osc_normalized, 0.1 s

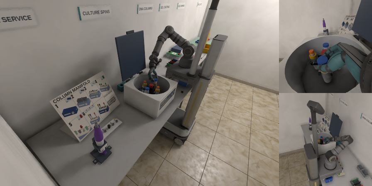R 149 446 942, -76 22 -61, 28 96 -1, 27, tips 13 17 104, 17 57 106, 4 56 105. Base. Camera -283 1313 1517, 44 -66 -60, -81 -59 5

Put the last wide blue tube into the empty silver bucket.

[0.001, 0.000, -0.024, 0.000, 0.000, 0.000, 0.68, 0.000, 0.000, 0.000, 0.000, 0.000, 0.000, 0.000, 0.000, 0.000, 0.000, 0.000, 0.000]
